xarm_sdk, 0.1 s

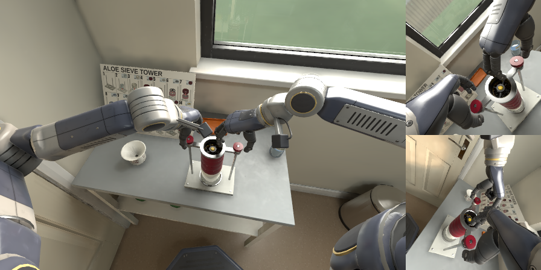R 406 -127 244, 0 0 -100, 42 91 0, 60, tips 15 9 124, 23 84 125, 6 84 125, -10 40 66, -21 39 60. L 450 -1 243, 0 0 -100, -87 50 0, 59, tips 13 -10 125, 24 -84 125, 6 -84 125, -10 -40 66, -22 -39 60. Base. Head -5 52. Camera 108 -8 682, 62 -5 -79, -9 -100 0
right.set_servo_cartesian([406.3, -127.1, 243.5, 179.9, 0.0, 155.0])
right.set_gripper_position(532)
right.move_thumb(14.8, 9.2, 124.4)
right.move_index(23.3, 84.3, 125.5)
right.move_middle(6.4, 84.3, 125.3)
right.move_ring(-10.0, 40.2, 66.2)
right.move_little(-20.9, 38.6, 59.5)
left.set_servo_cartesian([450.1, -0.8, 243.5, -179.8, 0.0, -119.8])
left.set_gripper_position(522)
left.move_thumb(13.2, -10.3, 124.5)
left.move_index(23.9, -83.9, 125.3)
left.move_middle(6.1, -84.5, 125.4)
left.move_ring(-10.0, -40.0, 65.8)
left.move_little(-21.6, -38.9, 59.8)
base.move(0.0, 0.0, 0.0)
head.move(-5.1, 51.6)

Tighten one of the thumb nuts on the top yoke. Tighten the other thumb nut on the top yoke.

right.set_servo_cartesian([406.4, -127.5, 243.9, 179.9, 0.0, 155.0])
right.set_gripper_position(491)
right.move_thumb(14.8, 13.2, 124.4)
right.move_index(23.3, 80.3, 125.5)
right.move_middle(6.4, 80.3, 125.3)
right.move_ring(-10.1, 39.6, 65.8)
right.move_little(-20.6, 38.6, 59.5)
left.set_servo_cartesian([450.7, -0.5, 243.1, -179.8, 0.0, -119.8])
left.set_gripper_position(486)
left.move_thumb(15.2, -14.3, 124.5)
left.move_index(23.9, -79.9, 125.3)
left.move_middle(6.1, -80.5, 125.5)
left.move_ring(-10.0, -40.3, 65.2)
left.move_little(-21.5, -39.1, 59.6)
base.move(-0.1, -0.1, 0.0)
